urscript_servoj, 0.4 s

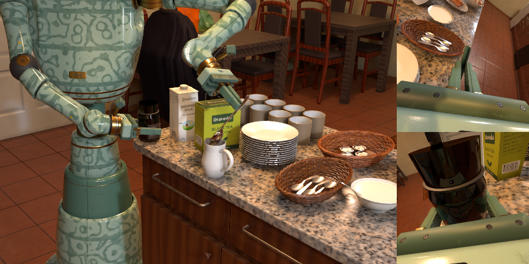R joints 43 -12 -104 49 -30 45 -137, 204 269 941, -42 89 -18, 91 42 0, 72. L joints 73 80 -96 112 38 -83 -37, 468 542 1117, 60 60 -53, 78 -58 23, 9. Torso joints 487. Camera 1774 534 1533, -93 -7 -36, -8 100 2
servoj([0.7420, -0.2110, -1.8237, 0.8608, -0.5186, 0.7910, -2.3840]) # right
rq_move(87) # right
servoj([1.2681, 1.4045, -1.6693, 1.9609, 0.6717, -1.4535, -0.6474]) # left
rq_move(234) # left
set_torso([0.487])

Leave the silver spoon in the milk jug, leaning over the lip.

servoj([0.7396, -0.2116, -1.8243, 0.8517, -0.5185, 0.7977, -2.3858]) # right
rq_move(109) # right
servoj([1.1555, 1.5591, -1.7303, 1.9725, -0.1110, -0.8620, -0.6263]) # left
rq_move(254) # left
